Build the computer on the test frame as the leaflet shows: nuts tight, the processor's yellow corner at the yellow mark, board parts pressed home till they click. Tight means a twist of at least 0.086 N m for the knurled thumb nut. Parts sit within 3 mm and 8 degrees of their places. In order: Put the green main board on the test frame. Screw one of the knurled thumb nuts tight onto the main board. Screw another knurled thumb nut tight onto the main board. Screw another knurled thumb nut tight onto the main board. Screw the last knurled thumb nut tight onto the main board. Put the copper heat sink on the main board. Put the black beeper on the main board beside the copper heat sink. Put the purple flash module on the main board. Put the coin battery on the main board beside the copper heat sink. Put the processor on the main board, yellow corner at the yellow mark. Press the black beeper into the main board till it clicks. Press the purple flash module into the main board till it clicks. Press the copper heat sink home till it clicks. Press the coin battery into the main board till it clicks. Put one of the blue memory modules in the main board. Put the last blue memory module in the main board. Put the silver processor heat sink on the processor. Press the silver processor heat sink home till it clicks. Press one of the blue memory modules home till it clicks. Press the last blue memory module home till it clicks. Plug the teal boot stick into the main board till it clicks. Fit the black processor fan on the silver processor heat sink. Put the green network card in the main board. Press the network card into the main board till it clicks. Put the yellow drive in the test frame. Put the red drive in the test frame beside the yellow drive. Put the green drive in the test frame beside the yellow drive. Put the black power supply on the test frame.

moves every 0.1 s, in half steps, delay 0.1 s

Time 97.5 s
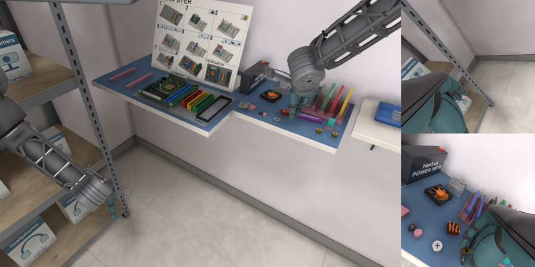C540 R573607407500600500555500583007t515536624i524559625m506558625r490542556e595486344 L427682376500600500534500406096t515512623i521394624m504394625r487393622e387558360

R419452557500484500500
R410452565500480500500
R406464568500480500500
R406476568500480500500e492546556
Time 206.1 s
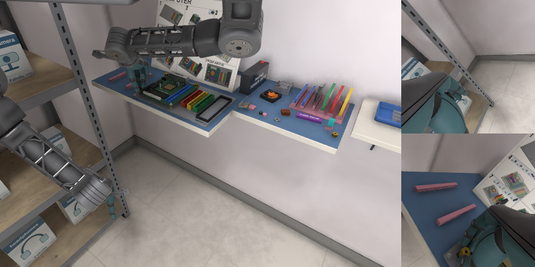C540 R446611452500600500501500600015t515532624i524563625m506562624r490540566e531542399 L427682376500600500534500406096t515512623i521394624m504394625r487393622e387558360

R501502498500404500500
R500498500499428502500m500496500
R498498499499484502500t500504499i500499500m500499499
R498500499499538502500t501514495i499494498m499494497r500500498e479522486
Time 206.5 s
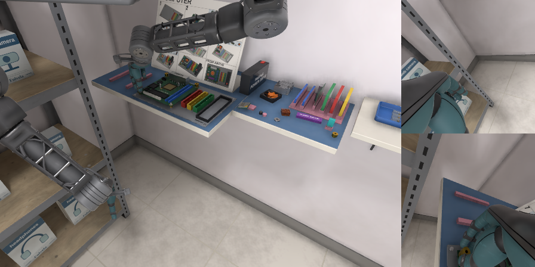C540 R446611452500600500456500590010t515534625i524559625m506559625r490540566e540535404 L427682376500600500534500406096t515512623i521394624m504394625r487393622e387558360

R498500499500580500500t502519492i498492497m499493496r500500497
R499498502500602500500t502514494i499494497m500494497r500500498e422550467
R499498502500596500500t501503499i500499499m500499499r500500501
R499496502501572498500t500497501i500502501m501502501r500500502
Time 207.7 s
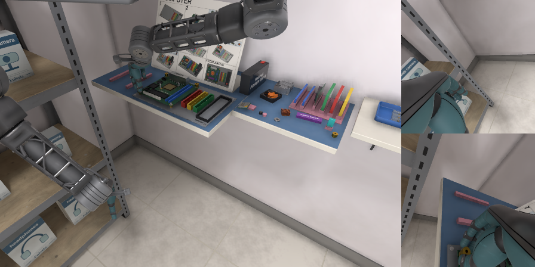C540 R446611452500600500457500590011t515533625i524560626m506560626r490540566e540535403 L427682376500600500534500406096t515512623i521394624m504394625r487393622e387558360

R498500499498580501500t502522491i498489496m500492495r500500497
R498498499500602500500t502518494i498491497m500493497r500500498e422550467
R500498500501596498500t501504499i500498500m500498500r500500501
R500496500501570498500t501496501i500502500m500502501
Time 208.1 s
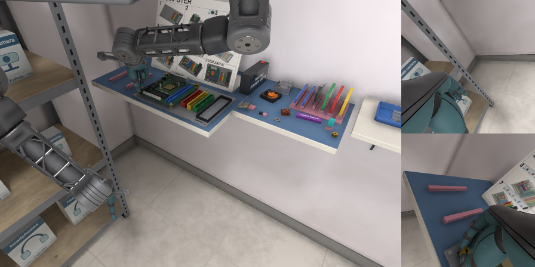C540 R446611451499600500517500599008t514536624i524559625m507559625r490540564e527544397 L427682376500600500534500406096t515512623i521394624m504394625r487393622e387558360

R500498500500516500500t501494501i500504500m500504501
R499500502500462500500t501494500i500504500m500504500e534486513
R502502501501420498500t500496500
R501500502502398501500t500506500i500495500m500494500r500500501e583450536
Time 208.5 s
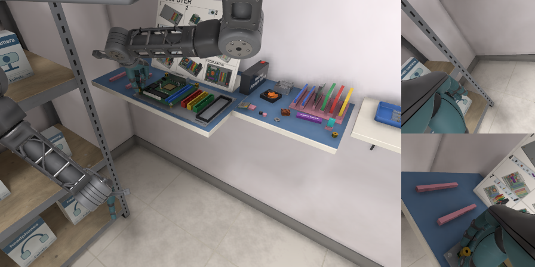C540 R446611452500600500501500600018t515530624i524563625m506563625r490540565e531543399 L427682376500600500534500406096t515512623i521394624m504394625r487393622e387558360

R500500500500404500500t501509498i499496499m500496499r500499500
R502500501499430502500t500505500i500495500m500496500r500500501
R498500499499484502500t500506498i499497499m500497498r500500499
R498498499499536502500t501516494i499492497m499492496r500501498e479522484
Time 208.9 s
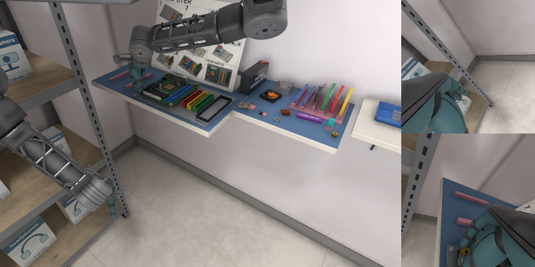C540 R446611452500600500457500590010t516534624i524559626m507559625r490540566e540536403 L427682376500600500534500406096t515512623i521394624m504394625r487393622e387558360

R498498499500580500500t502527489i497488495m499488494r500500497
R500498500500602500500t502520493i498491497m499491496e422550467
R500498500500596500500t501505498i499498499m500498499r500500501
R500498500500570500500t501496501i500502501m501502501r500500502
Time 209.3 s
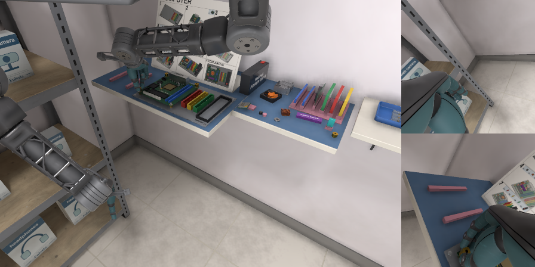C540 R446611451499600500517500599007t515537624i523558625m506558625r490540563e527545397 L427682376500600500534500406096t515512623i521394624m504394625r487393622e387558360

R502498501501516498500t501494500i500504500m501504500
R501498502501462498500i500504500m501504500e534484513
R501500502500420500500t500497500
R499500502500398500500t499504500i500496500m500496500r500500501e583452536
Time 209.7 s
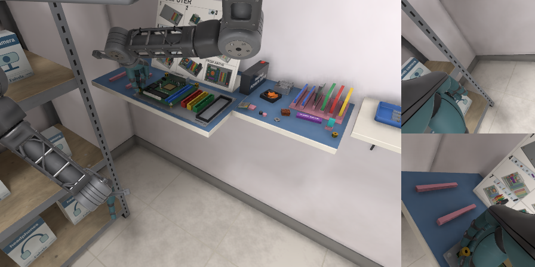C540 R446611452500600500501500600017t516531624i523562625m507563625r490540565e531543398 L427682376500600500534500406096t515512623i521394624m504394625r487393622e387558360

R501502498500404500500t499504500i500496500m499496500
R501500498499430502500t500504500i500495500m499495500
R499500498499484502500t500503499i500499499m499499499
R498500499499536502500t501513496i499494498m500495498r500500498e479520486
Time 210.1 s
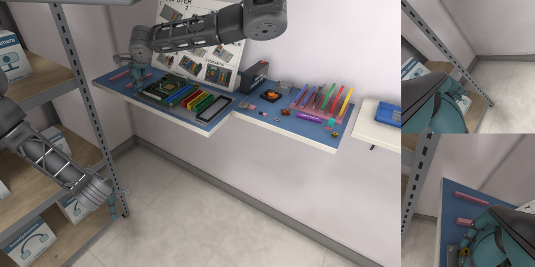C540 R446611452500600500457500590010t515534624i524558625m506558625r490540566e540536403 L427682376500600500534500406096t515512623i521394624m504394625r487393622e386559360

R498500499499580502500t502522491i498490496m500491495r500500497
R499498502500602500500t502518493i498491497m500492496e422548467
R500498500501596498500t503520492i498491496m499491495r500500497
R500496500501576498500t503522491i498489496m499489495r500500497
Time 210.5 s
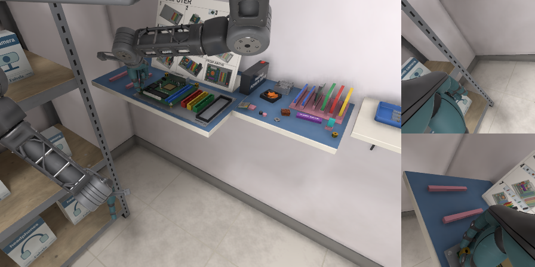C540 R446611451500600500517500599006t515537623i523557625m506558624r490540563e527545397 L427682376500600500534500406096t515512623i521394624m504394625r487393622e387558360

R500496500500544500500t504523490i498488495
Rt504523490i498487495m500488494r500500497
R502498501i497487495m500487494
hold
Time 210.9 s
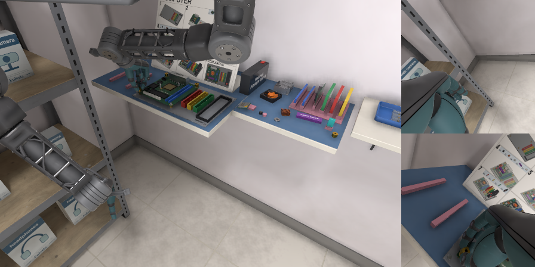C540 R446611451500600500535500594006t516537623i524557625m507558624r490540559e522547395 L427682376500600500534500406096t515512623i521394624m504394625r487393622e387558360

Rt502518493i497490496m499490495r500500498
R499498502500496500500t500506498i499496499m499497499r500501500
R499498502500488500500t500499500i501501500m500501500r500500501
R499498502500472500500t500497500i501503500m500504500
R499500502500452500500t500497500i501504500m500504500e547480519
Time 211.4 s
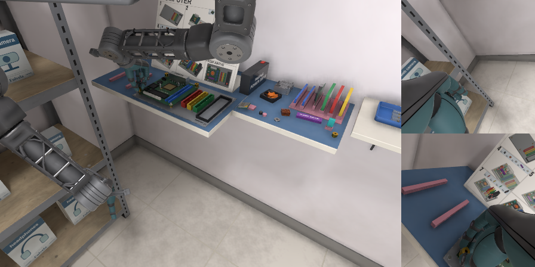C540 R446611452500600500530500596009t515535624i525558625m507559625r490541559e524546396 L427682376500600500534500406096t515512623i521394624m504394625r487393622e387558360

R499502502500422500500i500503500
R500502500500400500500t500503501i499497501r500500507e582452534
R501500498499406502500t501509498i498495499m500496499r500500505
R501500498499430502500t502519494i497490497m499491497r500501502
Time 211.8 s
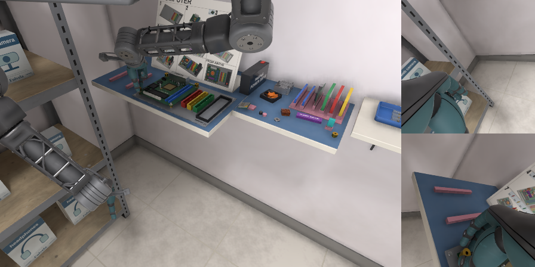C540 R446611451501600500473500596013t516533624i525560626m506562625r490540563e538538402 L427682376500600500534500406096t515512623i521394624m504394625r487393622e387558360

R500500500499484502500t502526489i497488495m499487495r500500497
R499498502499538502500r500500497e479520486
R499498502500582500500t502525489i498488495m500489495r500500497
R499498502500602500500t501519493i498491497m500492497e420550466
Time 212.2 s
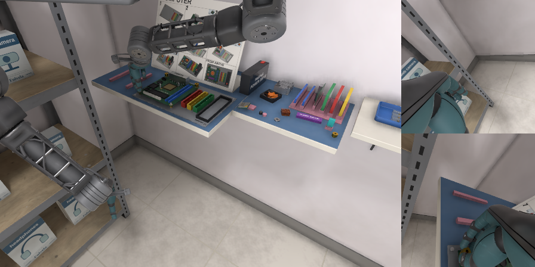C540 R446611451500600500472500596006t516537623i523557625m506559624r490540562e535540400 L427682376500600500534500406096t515512623i521394624m504394625r487393622e387558360

R499498502500596500500t500506498i499497499m500497499r500500501
R502498501500572500500t500499500i500501500m500501500
R502498501501516498500t500497500i500503500m500503500
R502500501501462498500e536484514
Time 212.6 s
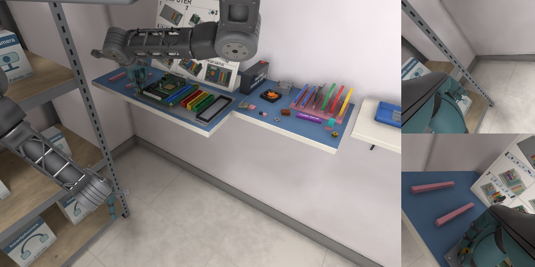C540 R445611451499600500530500595009t516535624i524558625m506560625r490540562e524546395 L427682376500600500534500406096t515512623i521394624m504394625r487393622e387558360

R501500502500418500500
R500502500500398500500t499503501i500497501m500496501r500500504e586452535
R501502498500404500500t499499501m500496501
R501500498499430502500m500496500
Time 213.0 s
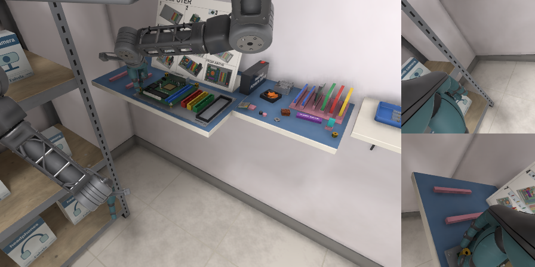C540 R446611452501600500473500596011t516534625i523559626m506560625r490540564e538538402 L427682376500600500534500406096t515512623i521394624m504394625r487393622e387558360

R500500500499482502500t500507498i500498499m500499499
R500500500499536502500t501517494i499493496m500495496r500500498e479520484
R499500498498580499500t502524491i498490495m500492495r500500497
R500498500500602500500t501514495i499493497m500495497r500500498e422550467
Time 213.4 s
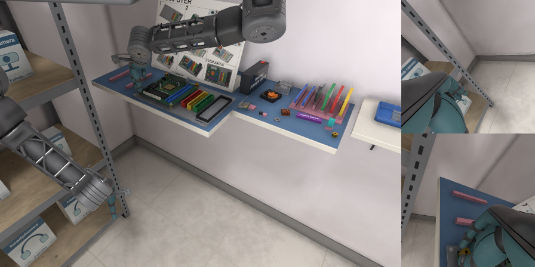C540 R446611451500600500473500596007t515536624i524557625m506558624r490540565e535540400 L427682376500600500534500406096t515512623i521394624m504394625r487393622e387558360

R499496502500596500500t501503499i499498500m500498500r500500501
R500496500500572500500t500497501i500502501m500501501r500500502
R500498500501516498500t501495501i499504501m500503501r500500502
R500500500502462499500t500494500i500505500m500505500
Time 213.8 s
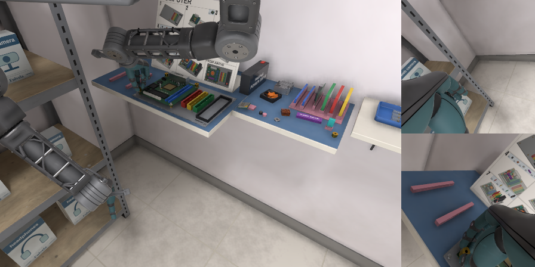C540 R446611451499600499530501595010t515534624i524559626m506560625r490540565e524546395 L427682376500600500534500406096t515512623i521394624m504394625r487393622e387558360

R501500502502418501500t500496500e573466528
R500502500500398500500t500505500i500496500m500495500
R502500501500404500500t501510498i499494499m500495499e571446537
R501500498499430502500t500505500i500495500m500496500
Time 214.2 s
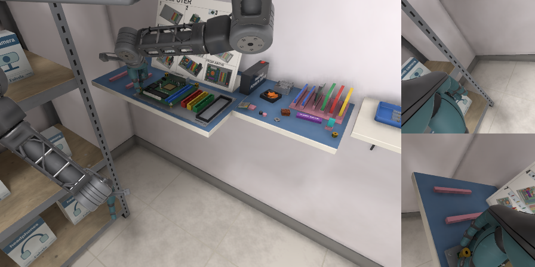C540 R446611452500600500473500596013t515532625i524560626m506561625r490540566e538538401 L427682376500600500534500406096t515512623i521394624m504394625r487393622e387558360

R500500500499484502500t500507498i499496499m500498499
R498498501499538502500t501517494i499491497m499493497r500500497
R498500499498580499500t502527488i497487494m499489494e446546471
R500498500500602500500t502521492i498490496m499492496r500500498
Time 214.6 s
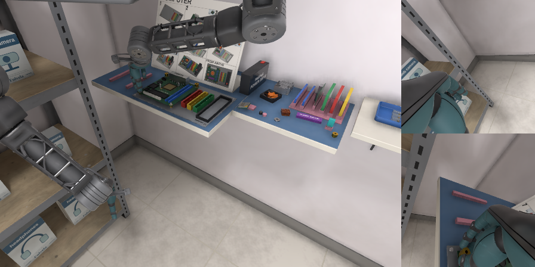C540 R446611451500600500473500596007t515536624i524557625m506558625r490541564e535541399 L427682376500600500534500406096t515512623i521394624m504394625r487393622e387558360

R499496502500596500500t501505498i499498499m500497499r500500501e418538472
R502496501501572498500t500496501i500502501m501502501r500500503
R501498502501516498500t500494501i500504501m501504501
R502500501501462498500t500494500i500505500m501505500r500500501
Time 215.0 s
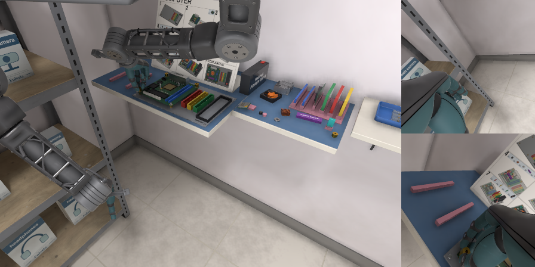C540 R446611451500600500530501595010t515534624i524559626m506560625r490540565e524546395 L427682376500600500534500406096t515512623i521394624m504394625r487393622e387558360

R502500501502418501500t500496500e576468526
R500502500500398500500t500505500i500496499m500495500
R500500500500404500500t500509499i500493499m499496499
R499498498499430502500t500505500i500495500m500496500r500500501e548456531
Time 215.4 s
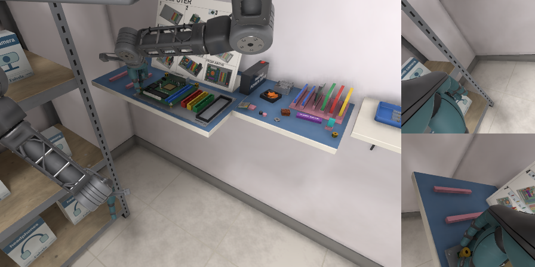C540 R446611452501600500473500596013t515532624i524560625m507561625r490540565e538539401 L427682376500600500534500406096t515512623i521394624m504394625r487393622e387558360

R499500498499484502500t500507498i499498499m500498499r500499500
R499500502499538502500t501516494i498494497m500493497r500500498
R498500499499580502500t503524490i498489495m499490495r500500497e445546467
R499498502500602500500t502517493i499492497m499492496r500500498
